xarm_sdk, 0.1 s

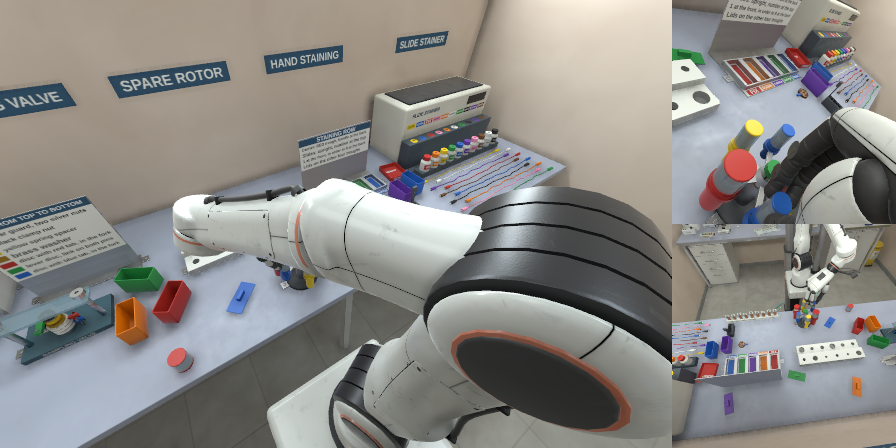R 433 16 163, 2 -1 -100, 34 -94 2, 13, tips 20 48 176, 35 82 179, 9 82 177, -14 62 79, -32 60 72. Base. Head -32 45. Camera 10 114 702, 60 -37 -70, -52 -85 0
arm.set_servo_cartesian([433.0, 16.3, 163.1, 178.8, -0.9, 20.2])
arm.set_gripper_position(81)
arm.move_thumb(20.0, 47.9, 176.4)
arm.move_index(34.6, 82.0, 178.9)
arm.move_middle(8.7, 82.3, 177.3)
arm.move_ring(-14.5, 61.5, 78.8)
arm.move_little(-31.7, 59.5, 71.6)
base.move(0.0, 0.0, 0.0)
head.move(-31.6, 44.8)

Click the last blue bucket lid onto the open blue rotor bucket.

arm.set_servo_cartesian([432.3, 16.2, 160.3, 178.8, -0.9, 20.2])
arm.set_gripper_position(1)
arm.move_thumb(25.1, 83.6, 161.4)
arm.move_index(30.0, 62.1, 171.0)
arm.move_middle(7.8, 66.8, 169.8)
arm.move_ring(-15.0, 61.3, 79.0)
arm.move_little(-31.1, 59.5, 71.6)
base.move(-0.1, 0.2, 0.0)
